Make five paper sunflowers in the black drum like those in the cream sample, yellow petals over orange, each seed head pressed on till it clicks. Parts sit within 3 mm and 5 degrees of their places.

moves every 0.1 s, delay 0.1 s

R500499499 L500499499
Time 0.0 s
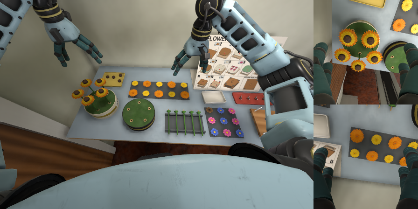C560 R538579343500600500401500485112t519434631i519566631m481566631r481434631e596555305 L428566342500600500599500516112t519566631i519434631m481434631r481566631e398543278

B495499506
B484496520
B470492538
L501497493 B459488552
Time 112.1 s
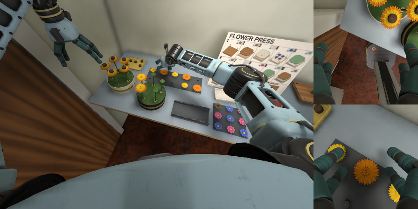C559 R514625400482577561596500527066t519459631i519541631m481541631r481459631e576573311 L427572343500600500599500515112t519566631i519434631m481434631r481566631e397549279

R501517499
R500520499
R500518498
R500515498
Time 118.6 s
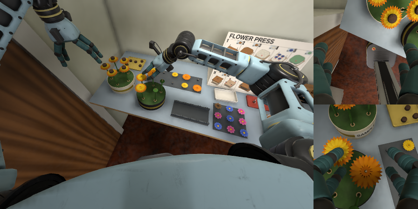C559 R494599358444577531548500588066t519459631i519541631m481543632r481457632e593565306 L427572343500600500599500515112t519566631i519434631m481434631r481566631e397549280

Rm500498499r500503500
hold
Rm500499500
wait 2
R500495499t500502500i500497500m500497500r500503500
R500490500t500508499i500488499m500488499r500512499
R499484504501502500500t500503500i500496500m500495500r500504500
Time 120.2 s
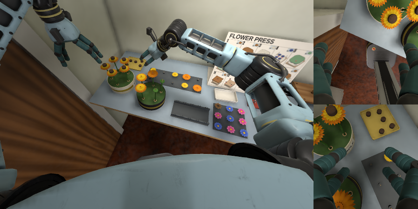C559 R490596380450575543566500575058t519463631i519537631m481537631r481464631e580564312 L427572343500600500599500515112t519566631i519434631m481434631r481566631e397549280

R510552545504524502500
R512556541505524502500
R512555538505523501500
R509545530504519501500
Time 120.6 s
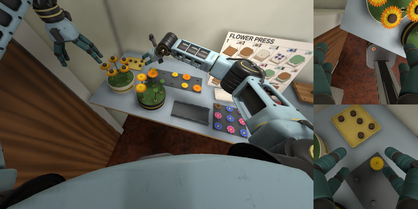C559 R492611396461572557583500556058t519463631i519537631m481537631r481464631e571569313 L427572343500600500599500515112t519566631i519434631m481434631r481566631e397549280

R507533521503514501500
R505519512502509501500
hold
hold
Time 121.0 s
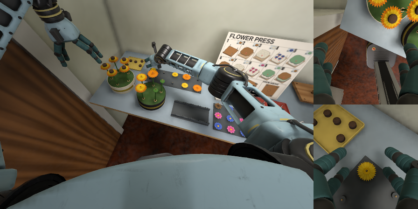C560 R498619402472570565592500540058t519463631i519537631m481537631r481464631e565570309 L430568342500600500599500514112t519566631i519434631m481434631r481566631e399544279

hold
hold
hold
R500506499
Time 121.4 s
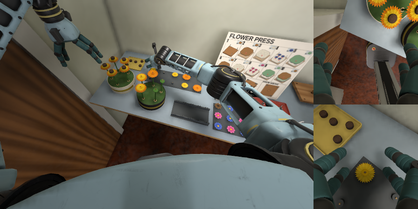C559 R495624405472570566592500539058t519463631i519537631m481537631r481464631e561574312 L427572343500600500599500515112t519566631i519434631m481434631r481566631e397549279

R499512499
R499518499
R499520499
R500519499
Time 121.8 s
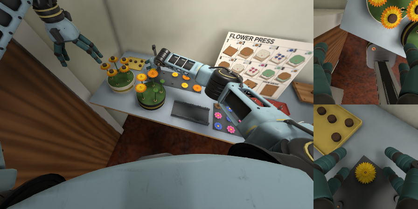C559 R494628405472570566592500539058t519463631i519537631m481537631r481464631e560575312 L427572343500600500599500515112t519566631i519434631m481434631r481566631e397549279

R500515499
R501511499
R501507498
R501504498
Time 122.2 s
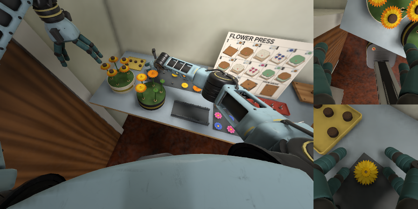C559 R498629403473570566592500538058t519463631i519537631m481537631r481464631e559573308 L430568342500600500599500514112t519566631i519434631m481434631r481566631e399544279

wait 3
R501499499
hold
Rm500492500r500507500
hold
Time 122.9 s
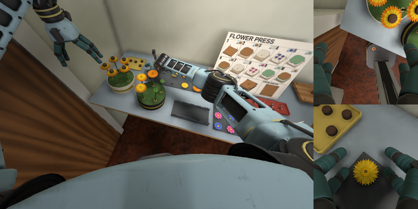C559 R498630403473570566592500538058t519463631i519537631m481537631r481464631e559574308 L430568342500600500599500514112t519566631i519434631m481434631r481566631e399544279

Rm500492500r500507500
R501499498m500493500r500507500
Rm500493500r500506500
Rm500493500r500506500
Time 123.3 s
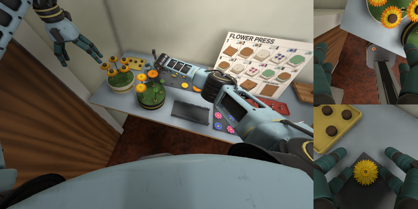C559 R498630403473570566592500538058t519463631i519537631m481529631r481471631e559574308 L430568342500600500599500514112t519566631i519434631m481434631r481566631e399544279

Rm500493500r500506500
Rm500493499
Rm500493499r500507500
hold
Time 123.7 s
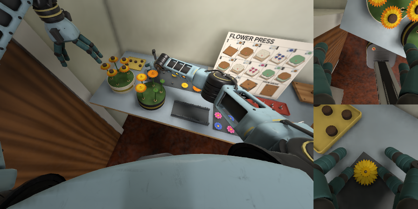C559 R498630403473570566593500538058t519463631i519537631m481527632r481472632e559574308 L430568342500600500599500514112t519566631i519434631m481434631r481566631e399544279

hold
R501496499
R501493498
R501486498
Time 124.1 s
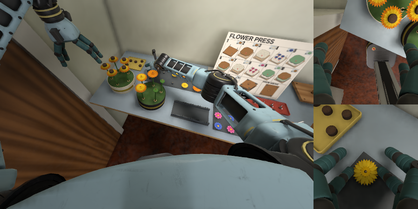C559 R498630403473570566593500538058t519463631i519537631m481527632r481472632e559574308 L430568342500600500599500514112t519566631i519434631m481434631r481566631e399544279

R500478495501499500500
R499469488501496500500
R496462478500493500500
R495455467500489500500
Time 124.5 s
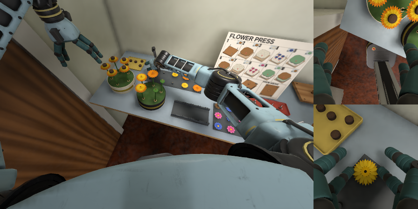C559 R497624402472569566592500539058t519463631i519537631m481527632r481472633e563572308 L430568342500600500599500514112t519566631i519434631m481434631r481566631e399544279

R493451459500486500500
R492448454500484500500
R491449450499482500500
R492452447499481500500
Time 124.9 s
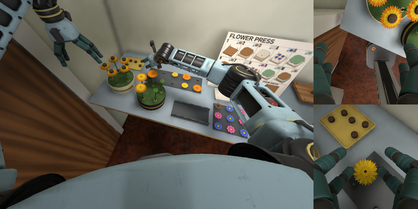C559 R492614393463569562586499552058t519463631i519537631m481527632r481472633e573571312 L427572343500600500599500515112t519566631i519434631m481434631r481566631e397549279

R494456443499480499500
R495461441499479500500
R496466442499479500500
R498474452499482500500
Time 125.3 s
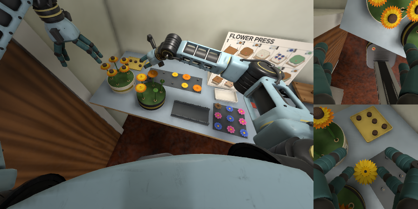C559 R489599376451569554573499568058t519463631i519537631m481527632r481472633e583566310 L427572343500600500599500515112t519566631i519434631m481434631r481566631e397549280

R498481464499486500500
R499488478
hold
hold
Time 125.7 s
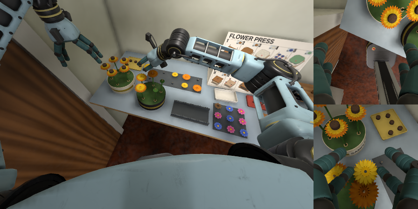C559 R488592363443569545561499579058t519463631i519537631m481527632r481472633e589564308 L427572343500600500599500515112t519566631i519434631m481434631r481566631e397549280

hold
hold
hold
R506499495500499500500
R511500491
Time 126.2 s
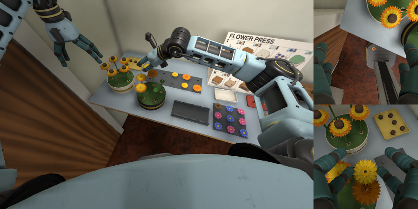C559 R488592362443570543560500580058t519463631i519537631m481527632r481472633e590564308 L427572343500600500599500515112t519566631i519434631m481434631r481566631e397549280

R516501488
R517503488
R514504490
R509505493
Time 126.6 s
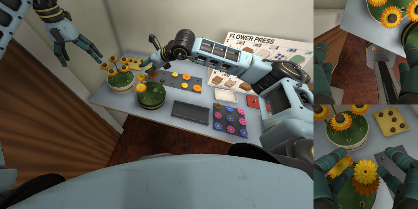C559 R492592360442569543559500580058t519463631i519537631m481527632r481472633e594564306 L427572343500600500599500515112t519566631i519434631m481434631r481566631e397549280

R505505496
R503506498
R502507498
R501507498
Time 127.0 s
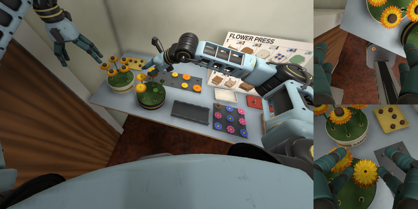C559 R494594358442570543559500580058t519463631i519537631m481527632r481472633e596565304 L427572343500600500599500515112t519566631i519434631m481434631r481566631e397549280

R501506498
R500504499
hold
R500501499
